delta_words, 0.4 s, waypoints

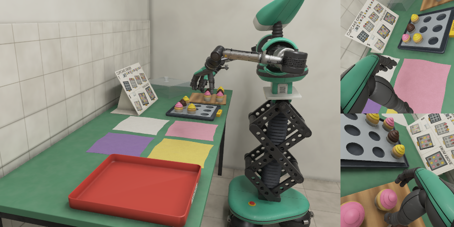R 275 495 2123, -1 100 1, -86 0 -51, 71, tips 15 4 124, 23 90 125, 6 90 125, -10 40 66, -21 39 60. L 181 351 1512, 0 100 -1, 52 -1 -85, 96, tips 15 12 123, 21 -106 124, 4 -106 125, -13 -107 122, -28 -104 102. Base. Camera 585, 1 30 95, 100 -2 0

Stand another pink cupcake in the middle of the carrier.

R left 1 down 38 away 1 tipaway 0t500501500i500500500m500500500r500500500l500500500 L right 0 B500500500
